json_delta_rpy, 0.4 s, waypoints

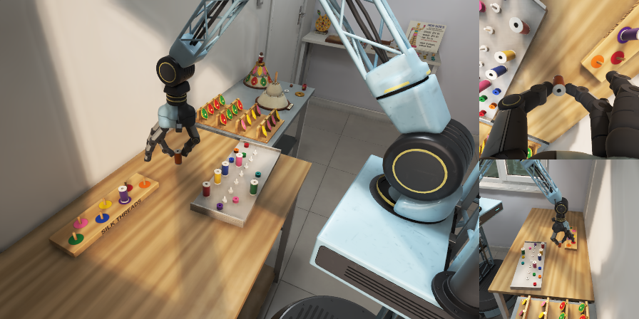R 722 41 129, 2 3 -100, 70 71 4, 19, tips 0 -23 175, 30 94 176, 0 20 178, -30 95 176. Camera 94 637 713, 44 -69 -58, -81 -58 6

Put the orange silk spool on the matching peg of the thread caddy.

{"arm": {"position": {"x": 42.5, "y": 82.0, "z": -5.7}, "rotation": {"roll": 0.2, "pitch": -0.1, "yaw": 0.0}, "grip": 0.03, "thumb": {"thumb_x": 0.0, "thumb_y": 8.7, "thumb_z": -2.6}, "index": {"index_x": 0.0, "index_y": 0.1, "index_z": -0.1}, "middle": {"middle_x": 0.0, "middle_y": -14.2, "middle_z": -5.4}, "ring": {"ring_x": 0.0, "ring_y": -0.2, "ring_z": 0.1}}}
